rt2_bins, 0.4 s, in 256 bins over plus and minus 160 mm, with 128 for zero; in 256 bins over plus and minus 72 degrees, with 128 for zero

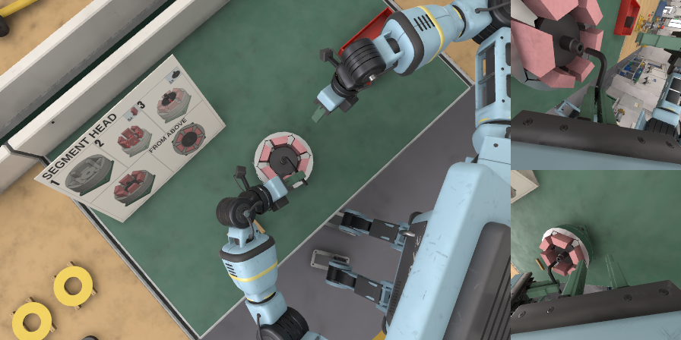R 373 -333 164, 14 31 -94, -50 -80 -34, 34. L 383 -159 146, -59 -64 -50, -31 -39 87, 7. Base. Camera 470 -53 1042, 3 -10 -99, -96 -30 0

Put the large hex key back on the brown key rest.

0 128 128 128 128 128 128 176 139 155 132 125 93 121 255 128 128 128
